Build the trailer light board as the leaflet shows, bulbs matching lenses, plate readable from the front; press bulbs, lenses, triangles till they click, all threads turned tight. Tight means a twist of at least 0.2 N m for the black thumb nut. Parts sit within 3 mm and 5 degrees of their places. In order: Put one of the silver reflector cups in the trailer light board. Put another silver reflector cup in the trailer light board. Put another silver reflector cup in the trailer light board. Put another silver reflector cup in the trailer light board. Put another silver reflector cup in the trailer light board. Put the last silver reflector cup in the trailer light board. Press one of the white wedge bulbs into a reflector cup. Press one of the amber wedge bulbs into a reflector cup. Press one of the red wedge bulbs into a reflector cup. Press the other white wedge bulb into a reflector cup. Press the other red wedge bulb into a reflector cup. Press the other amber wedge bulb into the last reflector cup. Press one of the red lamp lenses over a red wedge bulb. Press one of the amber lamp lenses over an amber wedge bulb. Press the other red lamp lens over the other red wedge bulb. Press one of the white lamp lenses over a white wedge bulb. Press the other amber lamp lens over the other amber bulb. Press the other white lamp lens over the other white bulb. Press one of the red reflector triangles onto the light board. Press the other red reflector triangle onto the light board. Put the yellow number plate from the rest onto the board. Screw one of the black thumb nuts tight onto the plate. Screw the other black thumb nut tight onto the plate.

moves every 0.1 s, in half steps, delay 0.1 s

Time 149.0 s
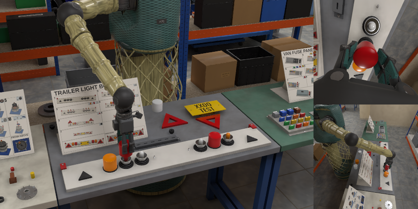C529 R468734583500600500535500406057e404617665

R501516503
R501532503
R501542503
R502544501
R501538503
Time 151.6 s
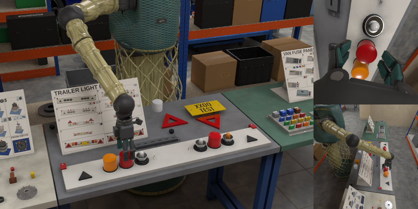C529 R468741584500600499535499406084e406620665

R550466565
R559474584
R568482600e502460505
R570486605e507468503
R570492605e515472500
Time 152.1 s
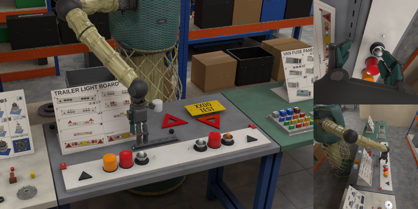C529 R483734605500600498535499406084e404610666

R569496607e525472497
R569498609e532474495
R568498611e532478495
R563500613e535482494
R551504617503500499500e532484495
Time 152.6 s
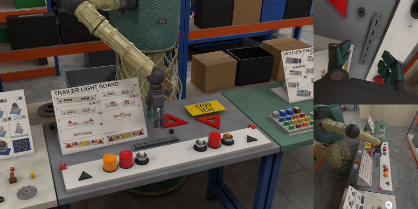C529 R501733635500600498535499406084e411602666

R543504618e532486495
R534506621e532488495
R524510624e532490495
R510514627e527496496
R497514626e517502496
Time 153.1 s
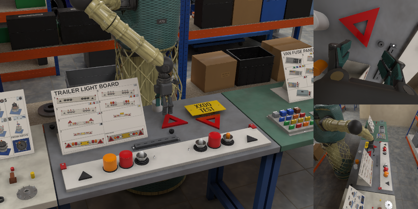C529 R510735668500600499535499406084e420597665

R486516623e515510495
R479520619504500501500e509520493
R480518606e507526492
R481516591
R481512574
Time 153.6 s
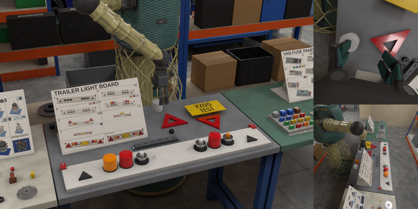C529 R506739700500600499535500406084e424601663

R482510555
R486508535
R490506520
R494502510
R499500504
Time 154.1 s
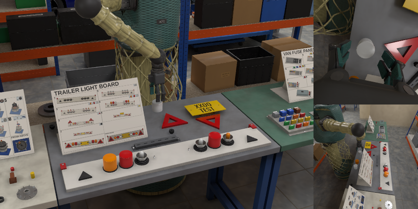C529 R501741711500600500535500406084e426605662

hold
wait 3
R501500498
hold
hold
hold
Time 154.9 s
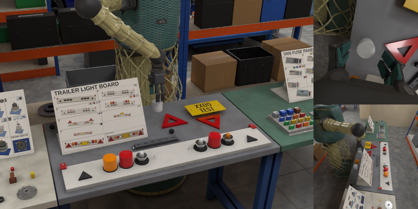C529 R501742711500600500535500406084e425605662

R500516500e497520497
R500534500
R500544500
R503544499
R502534501
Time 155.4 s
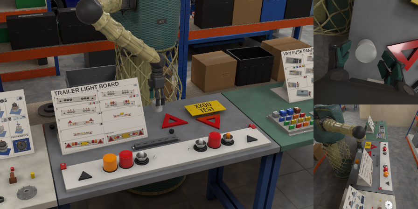C529 R501749711499600500535500406084e427611661

R499522502
hold
R500502500
hold
hold
R502500501501500498461
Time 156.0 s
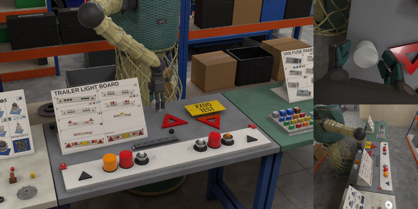C529 R501753711500600500535500406084e428615660

hold
hold
hold
R500500500
hold
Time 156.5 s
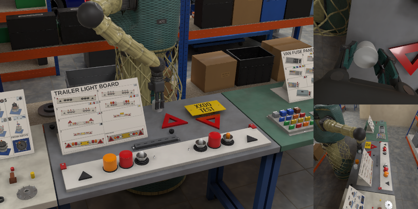C529 R502753711500600500535500406057e428615660

R500496500
R501482498
R504466491e491470505
R511454468e490452509
R518448443e491438512
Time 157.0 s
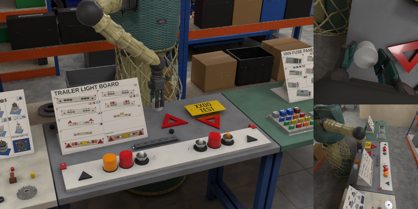C529 R502749710500600500535500406057e426612661

R526452413e490442513
R531458390e490452513
R526464379e487464512
R517468376497500501500e484476509
R503472372e477486508
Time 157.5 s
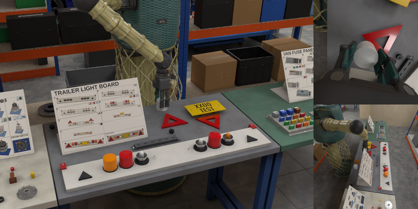C529 R508737685500600501535501406057e423598664

R488476373498500499500e468492509
R475480374e458502509
R465480376e456508508
R458486378e463510507
R456488377e473514504
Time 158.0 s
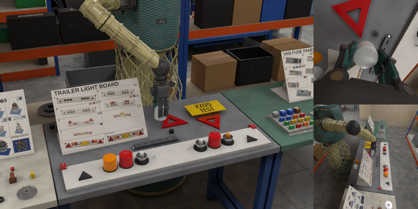C529 R504731650500600501535501406057e413597666

R458494378e476524501
R458498378e484530498
R457506380e496532494
R459508381e506534491
R465512392e513534490
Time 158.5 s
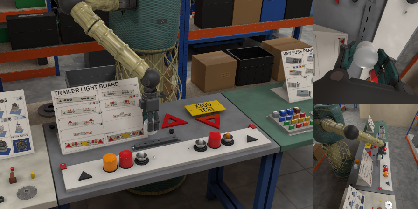C529 R493730616500600501535501406057e408604666

R473512405e517534490
R480512425e519530490
R486510443e516528491
R491506462
R495504479497500501500
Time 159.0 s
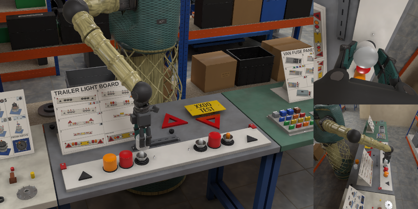C529 R485733592501600501535501406057e412613664

R499502491
hold
hold
hold
hold
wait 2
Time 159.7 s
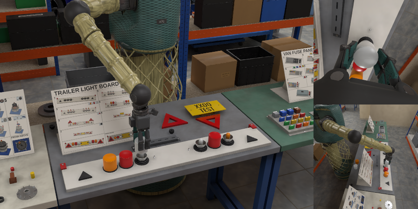C529 R485734589500600500535500406057e413614663

R501498503
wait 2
R502514501
R502532501
R502544501
R502544501
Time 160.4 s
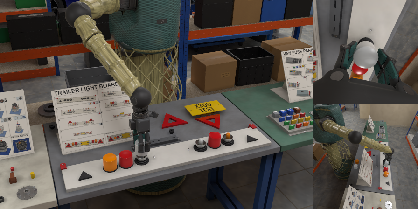C529 R485739589500600500535500406057e414616663

R501536503
R499530502
R500526500
R502528501e503522499
R501526503
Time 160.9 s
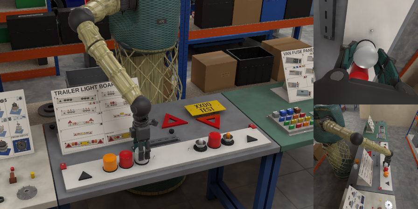C529 R485748589500600500535500406057e417622662

R501528503
hold
R501528503
hold
hold
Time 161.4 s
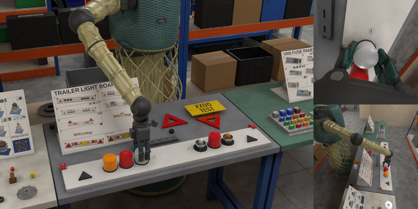C529 R485749589500600499535499406058e417623662

R502510501
R502500501500500500527
R502498501
R500496500
hold
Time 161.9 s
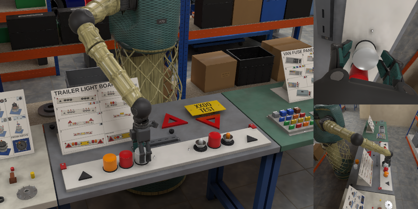C529 R485749589500600500535500406085e417623661

R499492502
R499480502
R500462500
R499438504500502500500e483464506
R496416509500506500500e470454512
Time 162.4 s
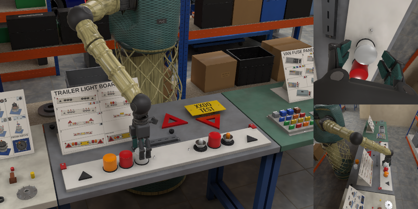C529 R484743589500600500535500406084e416620662

R494396521500510500500e460434519
R489386534500514500500e451424526
R478386551502518501500e437422535
R468396569502520501500e427428542
R462410584502522501500e423432549
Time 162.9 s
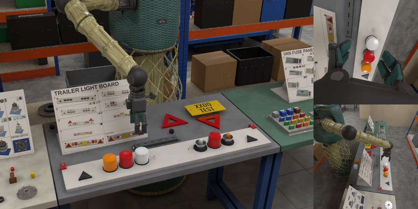C529 R480715598500600499523499403084e403602668

R458422595503524499500e416444555
R454432600503526499500e412454560
R450442605504526501500e413466562
R447446608504526501500e411476566
R445450607504526501500e407486571
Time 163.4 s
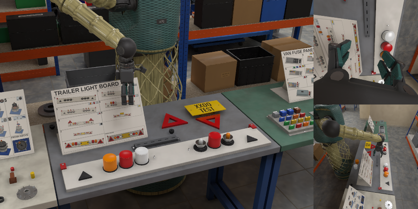C529 R468695624500600498500498400084e379587684

R442454608504528501500e409500573
R441458610504528501500
R438460609504528500500
R438464609504528500500e400550589
R442476604504528501500e409570584
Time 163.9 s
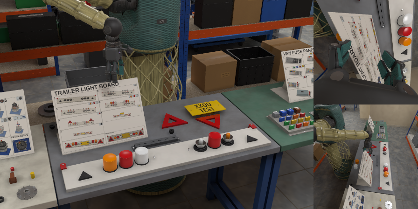C529 R451683654501600499474499403084e352588706

R448490598504526501500e420588578
R461514588503526503500
R477540581503526503500
R495572573504526501500
R506596567502524501500
